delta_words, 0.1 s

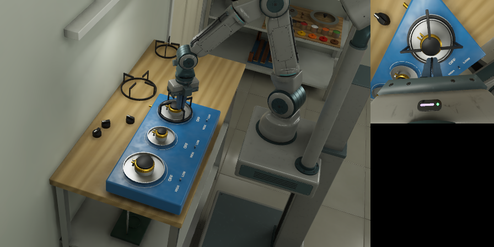R 107 1114 1362, 0 100 -1, 89 0 46, 4. Base. Camera 1246, 7 66 75, 99 -11 0

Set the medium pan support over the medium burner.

R down 3 tipaway 0 close 4
